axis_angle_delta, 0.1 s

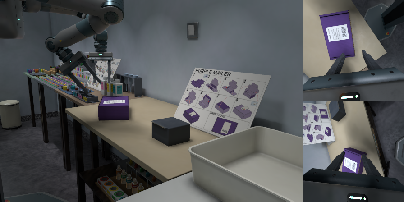R 425 -60 184, 60 -14 -79, -77 18 -62, 70. L 498 161 174, -2 -11 -99, -97 22 0, 70. Base. Camera 312 -1297 386, 31 92 -22, 95 -32 0

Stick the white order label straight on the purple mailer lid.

done
